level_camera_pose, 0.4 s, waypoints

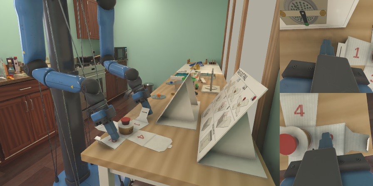R -107 357 614, 42 88 -19, -41 0 -91, 0. L 45 346 836, 41 87 -28, -56 0 -83, 0. Base. Camera 376, 0 27 96, 100 2 0
R473589403542588481459500409000 L511587459541587472444500417000 B500500500

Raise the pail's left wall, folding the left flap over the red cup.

R473590404542589481459500409000 L507588453535586462445486418004
